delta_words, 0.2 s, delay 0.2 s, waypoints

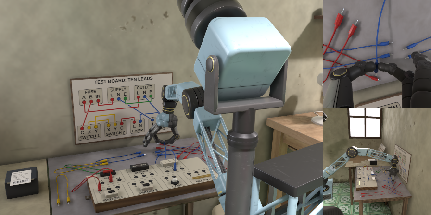R 10 649 1583, -12 99 -1, -99 -12 -11, 5, tips 0 -16 158, 30 100 174, 0 12 160, -30 100 174. Camera 1519, 0 27 96, 100 0 0

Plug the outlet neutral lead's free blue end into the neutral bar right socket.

R right 14 up 47 near 20 tipnear 5 cw 20 close 5t500509495i500495502m500486492r500495503
